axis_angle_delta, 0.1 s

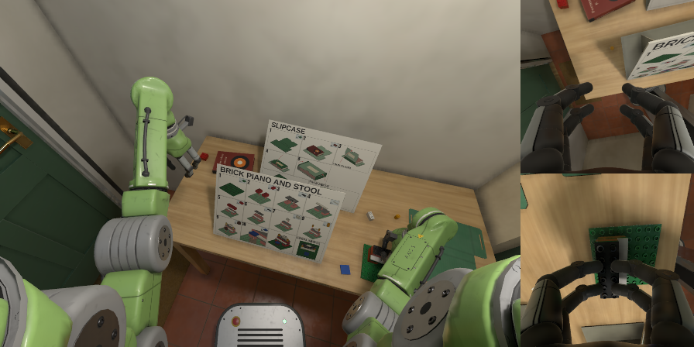R 325 -446 59, 1 -1 -100, -93 37 -1, 10, tips 18 -13 131, 18 13 131, -18 13 131, -18 -14 131. L 520 237 305, 0 0 -100, -49 -87 0, 41, tips 19 28 146, 18 -29 147, -18 -28 146, -18 28 146. Base. Head 0 55. Camera 103 0 863, 57 0 -82, 0 -100 0

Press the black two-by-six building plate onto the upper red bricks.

right position: -0.2 0.2 0.3; rotation: 0.80 0.59 -0.08 0.4; gripper: 1.9; thumb: 0.0 -0.5 0.4; index: 0.0 0.5 0.4; middle: 0.0 0.8 0.5; ring: 0.0 -0.8 0.4
left position: 0.0 0.0 0.1; gripper: 4.1; thumb: 0.0 -0.1 0.0; index: 0.0 0.0 0.0; middle: 0.0 0.0 0.0; ring: 0.0 0.0 -0.1
base: 0.0 0.0 0.0
head: 0.1 0.0
